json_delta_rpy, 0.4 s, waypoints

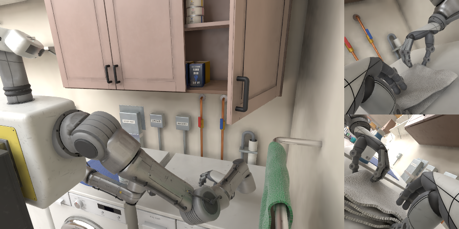R 572 -410 39, 20 49 -85, 32 79 53, 36, tips 14 25 134, 25 77 135, 7 77 136, -11 77 131. L 494 -285 31, 27 -37 -89, -81 41 -42, 40, tips 14 -23 134, 25 -79 136, 7 -79 135, -11 -80 131. Camera -328 -644 754, 87 38 -32, 39 -92 -5

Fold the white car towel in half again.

{"right": {"position": {"x": 2.3, "y": 5.5, "z": 4.0}, "rotation": {"roll": -0.2, "pitch": 0.2, "yaw": -0.3}, "thumb": {"thumb_x": 0.5, "thumb_y": -0.2, "thumb_z": 0.1}}, "left": {"position": {"x": 0.8, "y": 0.0, "z": -0.2}, "rotation": {"roll": -0.1, "pitch": -0.1, "yaw": 0.1}, "grip": 0.40, "thumb": {"thumb_x": -0.1, "thumb_y": 2.6, "thumb_z": 0.8}, "index": {"index_x": -0.7, "index_y": 0.0, "index_z": 0.4}, "middle": {"middle_x": -0.8, "middle_y": 0.5, "middle_z": 0.1}, "ring": {"ring_x": 0.0, "ring_y": 0.6, "ring_z": 0.1}}}
